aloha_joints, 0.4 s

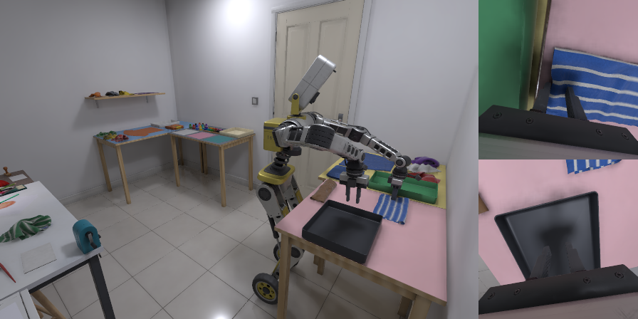R joints 110 46 -126 121 -94 63 -9, 385 -187 887, 9 -1 -100, 99 -15 9, 30. L joints 76 19 -101 48 93 -69 20, 570 180 773, -1 -4 -100, -15 -99 4, 29. Torso joints 400. Base. Camera 428 -1255 1429, -49 80 -34, 86 51 -2
[1.328, 0.340, -1.762, 0.833, 1.620, -1.210, 0.347, 0.27, 1.922, 0.799, -2.203, 2.108, -1.639, 1.108, -0.156, 0.27, 0.400, 0.000, 0.000, 0.000]

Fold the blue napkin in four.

[1.324, 0.338, -1.757, 0.837, 1.620, -1.205, 0.352, 0.17, 1.922, 0.798, -2.203, 2.108, -1.639, 1.108, -0.156, 0.27, 0.400, 0.000, 0.000, 0.000]
